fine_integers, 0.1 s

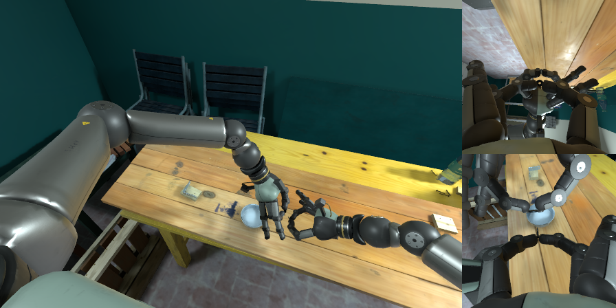R 502 -47 111, 15 84 -52, 99 -17 0, 1, tips 0 -11 129, 23 99 133, 0 7 130, -23 95 135. L 500 -23 146, -12 -60 -79, 98 -18 -1, 6, tips 0 14 129, 23 -91 139, 0 -10 131, -23 -82 143. Camera 132 25 737, 67 23 -71, 32 -95 0
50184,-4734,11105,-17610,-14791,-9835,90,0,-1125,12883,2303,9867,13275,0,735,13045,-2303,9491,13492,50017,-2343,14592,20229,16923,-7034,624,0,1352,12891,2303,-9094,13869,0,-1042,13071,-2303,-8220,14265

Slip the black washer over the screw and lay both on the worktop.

50175,-4752,11101,-17607,-14786,-9837,0,0,-1101,12786,2303,9852,13302,0,618,12946,-2303,9524,13458,49927,-2603,14312,20242,16916,-7034,0,0,1099,12722,2303,-9121,13888,0,-605,12818,-2303,-8227,14258
